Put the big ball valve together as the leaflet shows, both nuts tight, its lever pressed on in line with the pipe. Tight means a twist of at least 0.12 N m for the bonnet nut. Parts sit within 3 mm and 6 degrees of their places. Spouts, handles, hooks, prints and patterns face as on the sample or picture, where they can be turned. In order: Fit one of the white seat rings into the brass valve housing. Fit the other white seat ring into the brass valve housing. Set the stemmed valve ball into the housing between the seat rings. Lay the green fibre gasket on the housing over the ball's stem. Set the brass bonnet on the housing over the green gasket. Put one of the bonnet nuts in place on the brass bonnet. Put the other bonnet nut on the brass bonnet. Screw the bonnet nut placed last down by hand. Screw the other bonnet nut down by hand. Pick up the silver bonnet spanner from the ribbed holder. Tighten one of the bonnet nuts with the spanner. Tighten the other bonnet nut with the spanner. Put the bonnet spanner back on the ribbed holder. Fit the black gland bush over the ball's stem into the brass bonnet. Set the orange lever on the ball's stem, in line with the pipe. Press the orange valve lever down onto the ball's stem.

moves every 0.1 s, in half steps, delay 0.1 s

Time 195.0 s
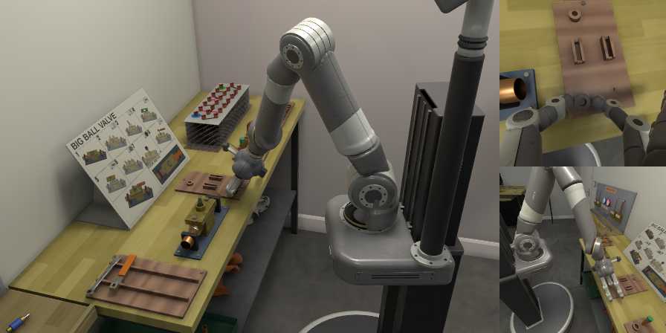C531 R475729590462588529549493587029t500472676i530624657m500525678r470624657e526587519

Rt500503499m500497499
Rt500505498i500497502m500494498r500496503
Rt500505498i500496504m500493497r500494505
R501494502t500508497i500493505m500491497r500492506
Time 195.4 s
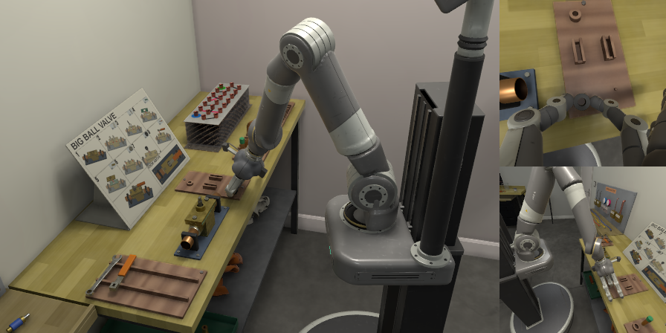C531 R475729590462588529549493587024t500473676i530622659m500521677r470622659e526587519

R501482502t500509497i500492506m500491497r500493505
R500466496t500510497i500493505m500490497r500493505
R497454488i500494504m500488497e540482473
R495448482t500510498i500495504m500487496r500496503e537482460
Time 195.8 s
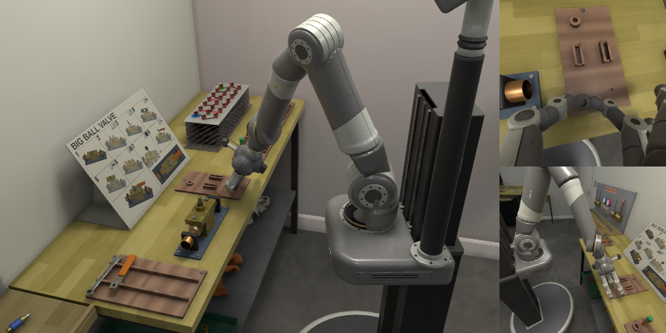C531 R475723589461588529549493587022t500475675i530614665m500521677r470614665e531585518

R491460475t500510497i500496503m500485494r500496503e534486467
R489472472t500511497i500496503m500483494r500495503
R489478469i500495503m500482493r500495503
R488478468t500512496i500495503m500481493r500494503
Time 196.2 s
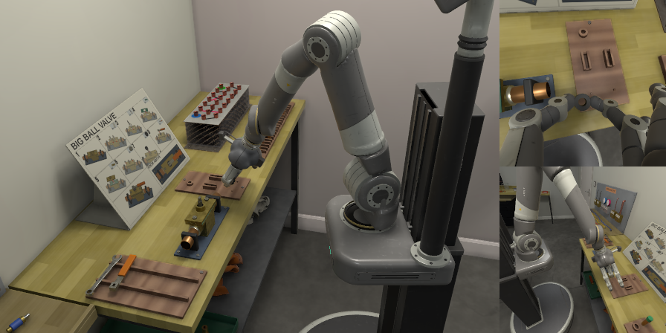C531 R473715584461588529549493587021t500476676i530609669m500521677r470608669e539581511

R488478468t500513495i500495503m500480492r500494504
R488478468i500494503m500479492r500494504
R489480469i500494503m500480493r500493504
R489482469t500512496i500494503m500481493r500494503
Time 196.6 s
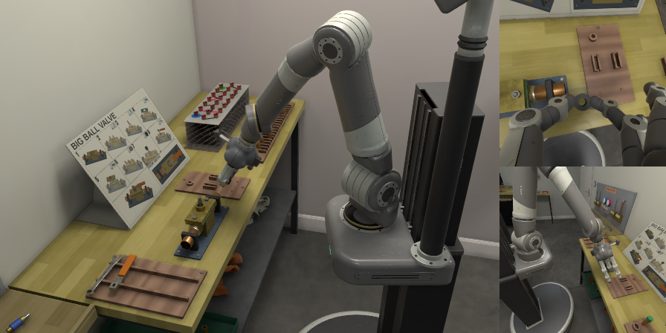C531 R470710576462588529549493587021t500476675i530602673m500521677r470602673e543580505

R489482469i500494503
R489480469t500511496m500482493r500497501
R489480469
R488478463r500498501
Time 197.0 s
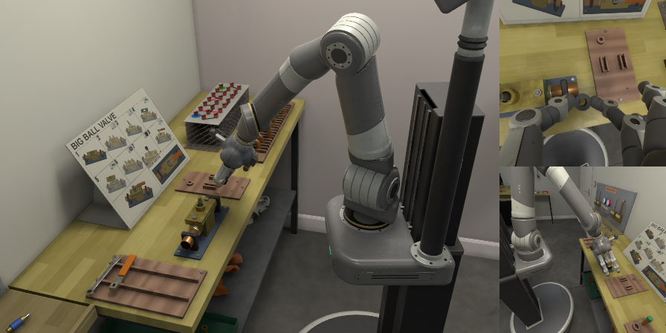C531 R468706570462588529549493587021t500476675i530596676m500521678r470596676e546580497

R486474460e499512429
R485472458e494518421
R481468451e503522420
R477458435
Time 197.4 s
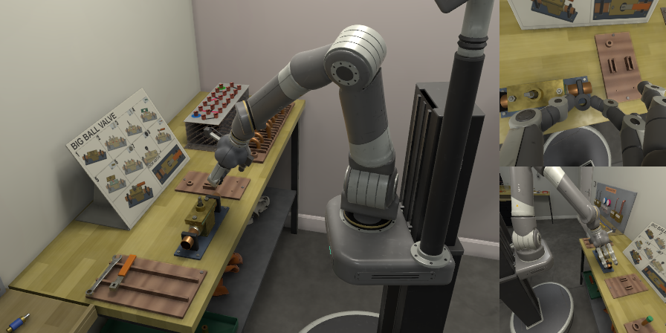C531 R465700561462588529549493587021t500476675i530596676m500521678r470595676e546582483

R474458423
R471478422
R477500440499498498500
R488518470
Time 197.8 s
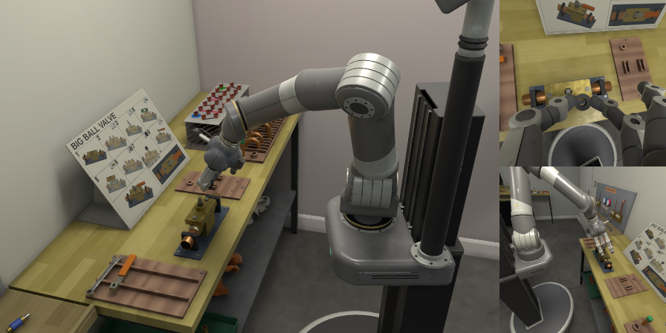C531 R459693544462588529549492587021t500476675i530595676m500521678r470595676e549590463

R497522490
R500514500
hold
hold
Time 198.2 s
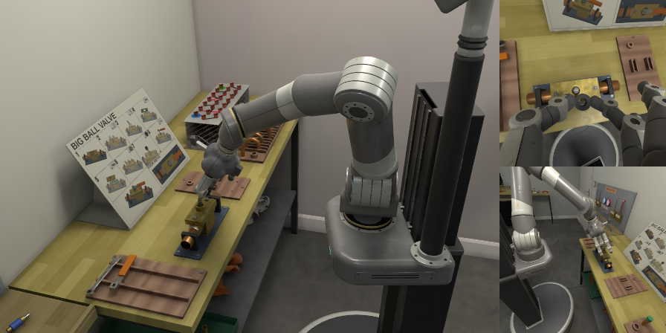C531 R458696542462588528548493587021t500476675i530595676m500521678r470595676e548591461

R491504501499500503500
R479508500
R473512502501502502500
R475516501502502503500
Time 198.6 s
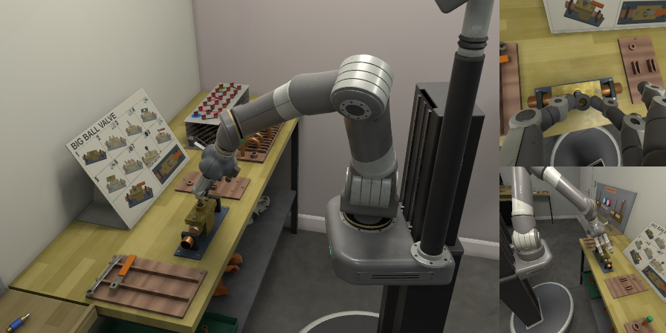C531 R455698542461588528548493587021t500476675i530595676m500521678r470595676e546590463

R487518501
R497518502
R500524500
R500532500
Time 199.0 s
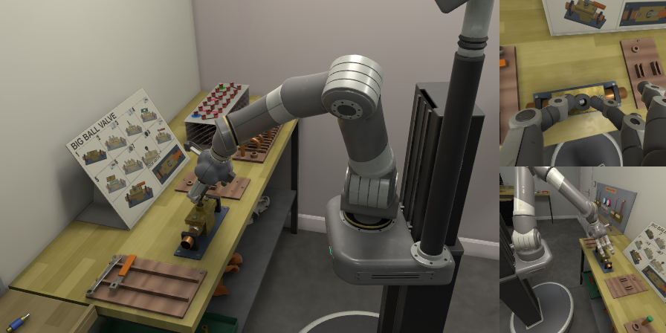C531 R452701542460587529549493587021t500477675i530595676m500521678r470595676e542591464

R501532502
R502528499
R502524499
R501522502
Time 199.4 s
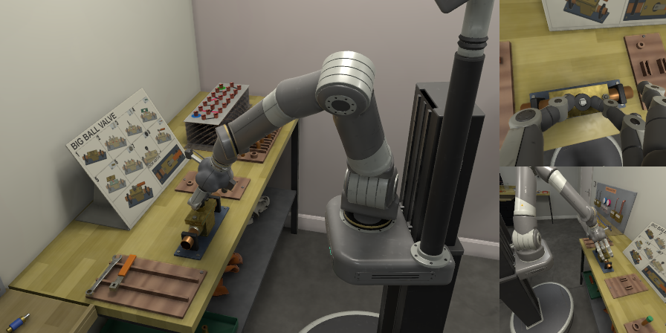C531 R452708542460587529549493587021t500476675i530595676m500521678r470595676e539590467

R501518502t500511497i500499500m500481493
R503516501
R503516501t500513496m500479491
R503516501499500498500t500514495m500479492
